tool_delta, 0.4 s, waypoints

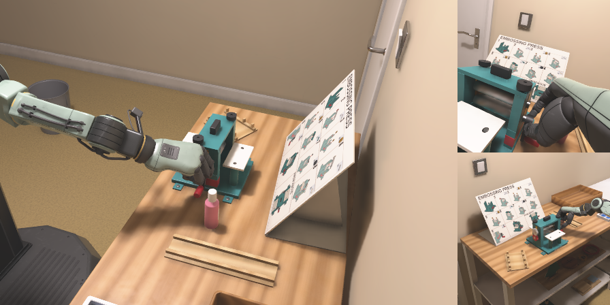R -34 698 810, 39 87 31, 91 -31 -26, 6, tips 21 38 148, 22 72 150, 8 54 76, -13 52 67. Camera 774, 3 61 79, 100 -5 0

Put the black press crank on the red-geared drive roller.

R510501504500500500494t504535485i507466483m500499500r500499500
